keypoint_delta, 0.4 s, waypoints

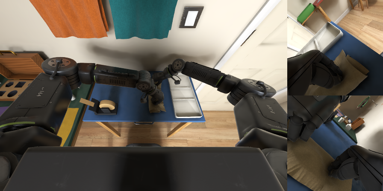R 73 511 393, -14 99 0, -99 -14 1, 0, tips 12 34 105, 20 41 105, 5 42 106, -8 34 56, -18 32 50. L 70 511 266, -14 99 0, -99 -14 1, 0, tips 13 -31 104, 20 -42 105, 5 -45 105, -9 -34 55, -18 -32 50. Base. Head 0 58. Camera 1336, 0 85 53, 100 0 0

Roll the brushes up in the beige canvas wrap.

R498501500505500500496499500t501518493i497492497m499492495r500500497l500500498 L498502500501500500501500500t500494501i500503499m500506500r500500500l500500500 B501500500 E505498
